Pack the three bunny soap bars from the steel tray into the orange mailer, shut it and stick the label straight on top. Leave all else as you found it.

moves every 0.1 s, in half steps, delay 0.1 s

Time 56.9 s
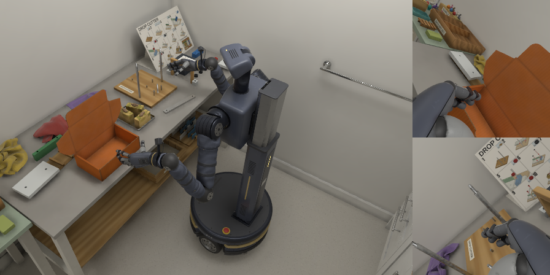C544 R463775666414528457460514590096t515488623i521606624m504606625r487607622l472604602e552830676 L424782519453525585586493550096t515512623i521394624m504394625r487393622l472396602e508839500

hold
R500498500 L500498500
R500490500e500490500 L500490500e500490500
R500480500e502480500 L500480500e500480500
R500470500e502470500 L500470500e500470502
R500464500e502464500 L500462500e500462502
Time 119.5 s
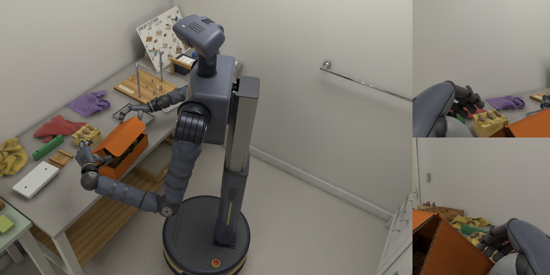C544 R411797574452561437415451518043t517519624i521576625m504577625r487577622l473578610e525766635 L391775509511562578568553449071t516497625i521412626m504411625r488411622l473412609e472780443

Rt492497499 L582458556499484516500t499498500
Rt492496499 L574476580500486518500
Rt491496499m501496500 L570486589502486518500t500499500e583518564
Rt491496500 L565490584503486514500e580510559
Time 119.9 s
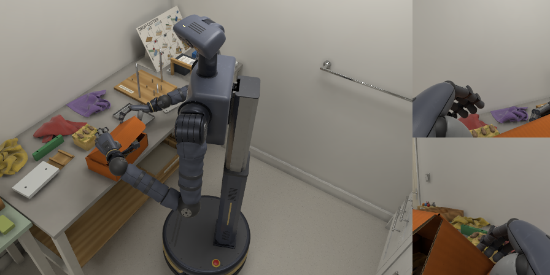C544 R411797574452561437415451518043t517518624i521576625m503577625r487577622l473578610e525767634 L408767522493562578567561457068t515495625i521412626m504412626r488411622l473412609e491784445

L548504570504486511500e561500528
Rt491496500 L525520552502490508500e538496504
Rt490495500m500495499 L504534530496498501500e501498487
L489540517491504494500e475500487
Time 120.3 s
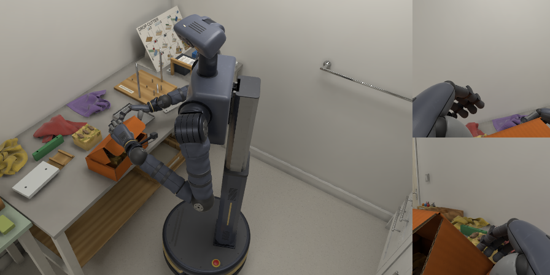C544 R411797574451561437415451518043t516519624i521577625m504577626r487577622l473578610e525767634 L417768535482560578565567464068t515494625i521412626m504412626r488411622l473412609e505785452

L483540514485510489500
Rt490495499 L481538516483512487500
Rt490494499 L481540516481514488500
L481538516479514488500t499501500
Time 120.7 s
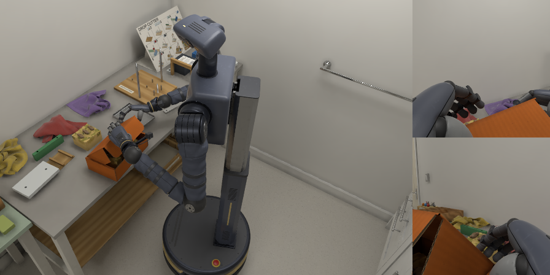C544 R411797574452561437415451518043t516519624i521577625m504577625r487577622l473578610e525766634 L414777538492569572567557453067t516494625i521412626m504412626r488411622l473412609e497785451

L483532518475516489500
L486526519473516487500
Rt490494499 L490526519473518487500t498500500
Rt489493499 L493528516474518491500
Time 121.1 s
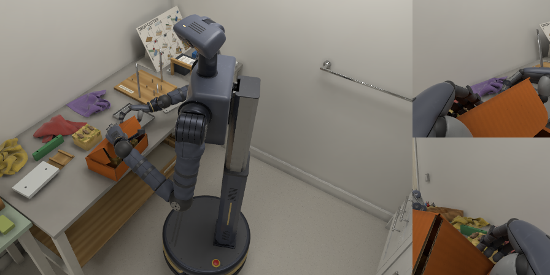C544 R411797574451561437415451518043t516518624i521576625m504576625r487577622l473578610e525766634 L411784541507581558565540435069t516495625i521411626m504412626r488411622l473412609e483785453

L500534510477516499500
Rt489493500 L506538509481514508500t499496500i500502500r500505500l499502500
Rm500499500 L513542505485512517500t499491500i500505500m500503499
R499508506t490492500m500503501 L520542500489512523500t500491500
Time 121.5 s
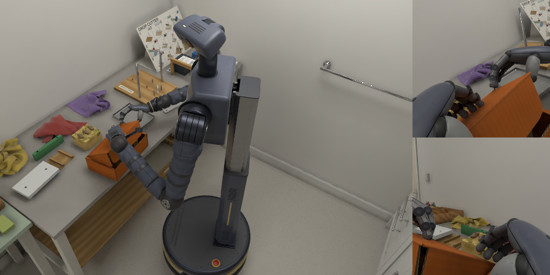C544 R411797574452561437415451518040t515519624i521576625m504572625r487577622l473578610e525766634 L412791542510589544556531423072t516497624i521410625m504410625r488413622l473413609e474784453

R503500514t490491500m500504501 L531530491485510517500m500503500r500501500e529502484
R507488523 L544512484482508510500t499494500
R512472526 L547512482484508512500t498497500
R511456522t500498500 L545524482489506517500t499496500i500505500m500506500r500501500l500503500
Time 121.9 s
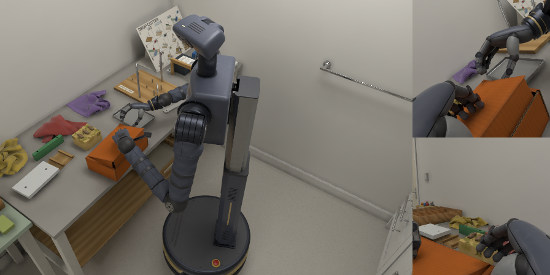C544 R412795577452561438415451518049t507512624i521576625m504576626r487577622l473578610e526765636 L418796539501594534547529417063t516489625i521413625m504410625r487415622l472414609e479784450

R510448518t508505500 L537530484494504518500t500506500i500498500m500502500r500496500l500496500
R510446516t509506500 L526532486497502517500t500506500
R507452515 L513532493499500515500
R504464511 L508528498499500513500i500499500
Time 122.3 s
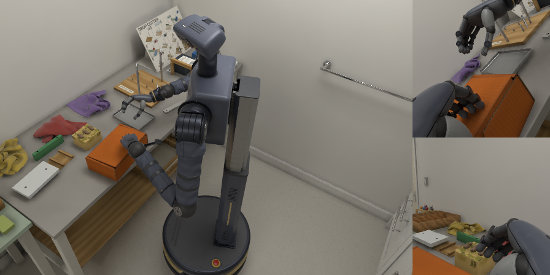C544 R414784581452561438415451518045t513516624i521576625m504576626r487577622l473578610e528757643 L424802536489595530541532415067t515493625i521412625m504410625r487412622l472410609e488783443

R502480508 L504516501500500508500
R500494502 L502508500
Lm501503501
L500504500l500499500
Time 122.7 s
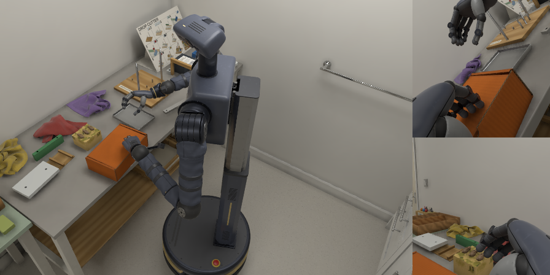C544 R415780582452561438415451518044t515517624i521576625m504576626r487577622l473578610e528753646 L425804536484594531540535415069t515494625i521411625m503410625r487411622l472410609e492783442

L498502502m501504501
L489496506
L478490511m501504500
L466490513
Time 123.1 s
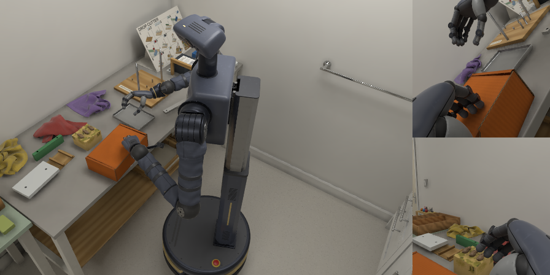C544 R415780582452561438415451518044t515517624i521576625m504576626r487577622l473578610e528753646 L423804537484594530540534415067t515495625i521411625m504413626r487411622l472410609e491783443

L462494514m500499500
L465498510
L468498503m499498500
L467498497
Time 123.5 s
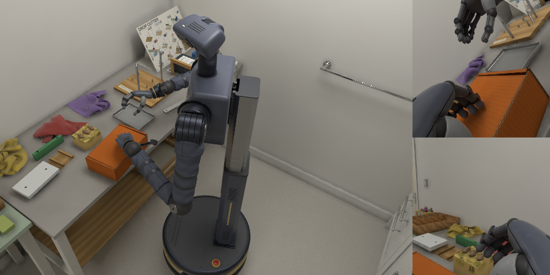C544 R415780582452561438415451518044t515517624i521576625m504576626r487577622l473578610e528753646 L416803539485594530540534415070t518497624i521411625m505413626r487411622l472410609e484784446

L465500497t496497500e477500507
L465500497e479500507
L469500498t494496500e478498505
L479500498t494495500e486496501
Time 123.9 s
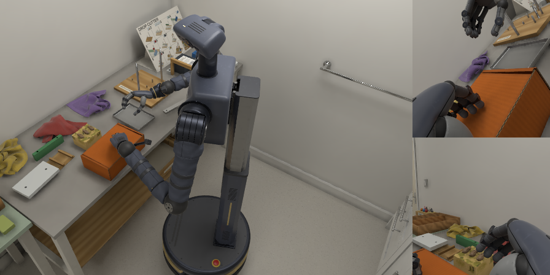C544 R415780582452561438415451518044t515517624i521576625m504576626r487577622l473578610e528753646 L410803539485594530540533415070t519497624i521411625m504412626r487411622l472410609e479784448

Lt493495500e494498499
Lt494495500
Lt495496500
Lt496496500
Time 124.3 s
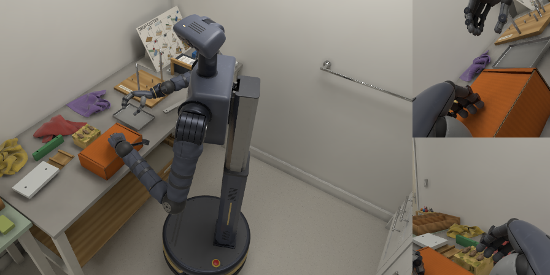C544 R415780582452561438415451518044t515517624i521576625m504576626r487577622l473578610e528753646 L408803539485594530540534415068t514495624i521411625m504412626r487411622l472410609e477783448

hold
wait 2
Ri500501500 Lt498497499
Rt500495501i501507501m500504500r500497499
Rt500485501i501517501m501513501r501482490l501490498 Lt499497500
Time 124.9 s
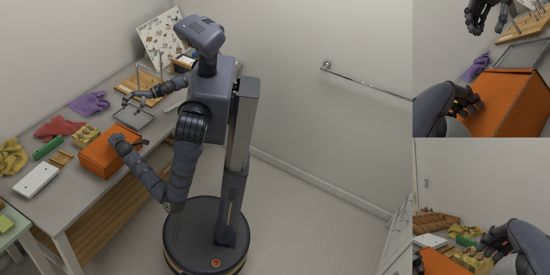C544 R415780582452561438415451518045t515517624i521577625m504576626r487576622l473578610e528753646 L408803539485594530540534415067t513494624i521411625m504412626r487411622l472410609e477783448

Rt501480501i502521501m502522501r502468472l505468485
Rt501480499i502519499m502524500r502468456l507461463
Rt500484497m501518498r502483457l505473457 Lt500498500
Ri501507498l501492469
